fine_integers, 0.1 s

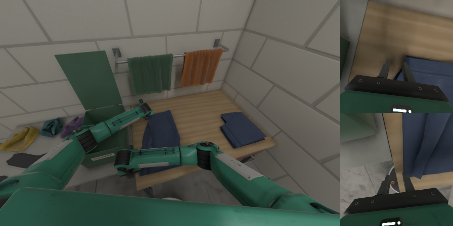R 319 226 830, 1 0 -100, 33 -94 0, 35. L 757 246 835, 47 17 -87, 33 -94 0, 35. Base. Camera 136 8 1554, 68 5 -73, 7 -100 0
31917,22561,82985,30928,5291,73,3527,75708,24639,83540,-29074,-4957,-7800,3492,0,0,0

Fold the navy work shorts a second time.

32132,22361,83239,30944,5432,71,3527,75726,24529,83771,-29134,-4833,-7739,3492,-2,13,4
